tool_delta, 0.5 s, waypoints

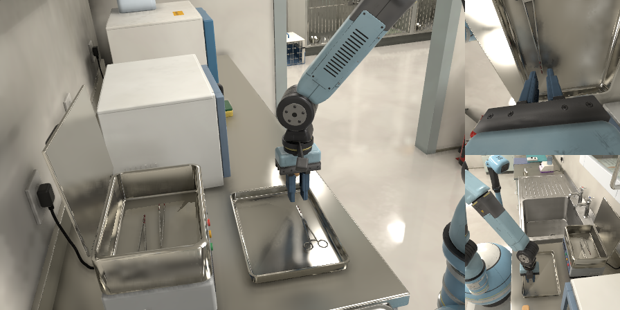R 115 573 841, 0 100 0, -99 0 -15, 20. Camera 623, -3 48 88, 100 7 0

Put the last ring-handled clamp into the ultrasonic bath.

R501499533500500501500
